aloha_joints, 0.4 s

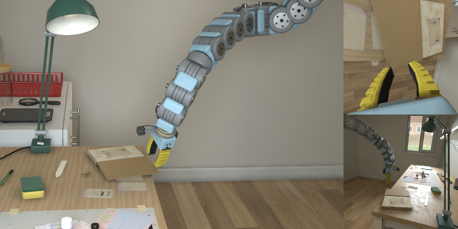R joints 12 28 -29 -7 -31 -24 38, 669 186 54, 17 -43 -89, 34 -82 46, 40. Torso joints 380. Base. Camera 906 1863 741, -16 -94 -30, -99 15 5
[0.212, 0.489, -0.511, -0.131, -0.543, -0.422, 0.663, 0.44, 0.380, 0.000, 0.000, 0.000]

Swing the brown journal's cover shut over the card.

[0.089, 0.437, -0.435, -0.084, -0.660, -0.468, 0.730, 0.43, 0.380, 0.000, 0.000, 0.000]
